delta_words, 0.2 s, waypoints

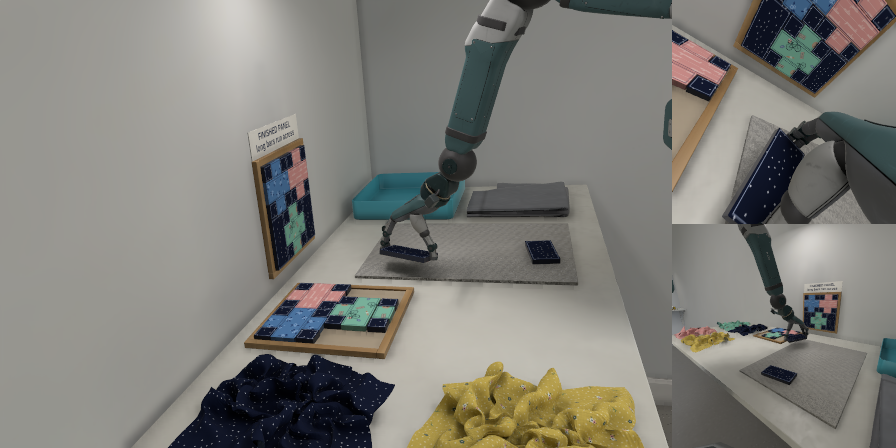R 113 462 1196, -5 100 -3, -75 -2 66, 96, tips 16 -19 119, 21 111 122, 4 110 123. Base. Camera 518, -3 30 95, 99 10 0

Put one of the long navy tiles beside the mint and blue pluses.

R left 40 near 100 ccw 5t500503501i500497501m500497501 B500500499
